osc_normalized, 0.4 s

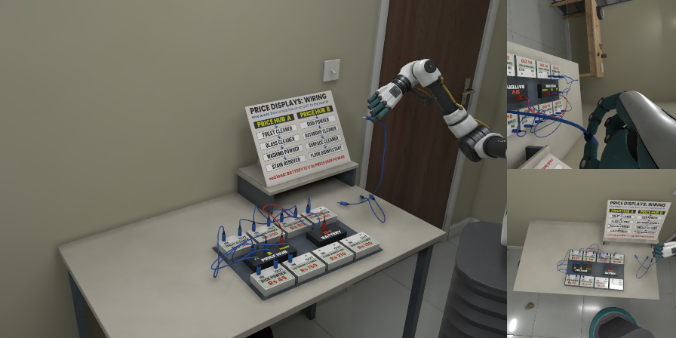R 520 -360 368, 64 20 -74, -15 98 14, 1, tips 17 36 106, 22 57 108, 7 45 63, -10 43 56, -22 42 50. Base. Camera 159 1202 899, 41 -81 -42, -89 -46 2

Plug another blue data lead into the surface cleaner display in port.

[-0.032, -0.019, 0.517, 0.153, -0.181, -0.021, 0.99, 0.000, 0.000, 0.000, 0.001, -0.007, 0.000, 0.000, 0.000, 0.000, 0.000, 0.000, 0.000, 0.000, 0.000, 0.000, 0.000, 0.000, 0.000]
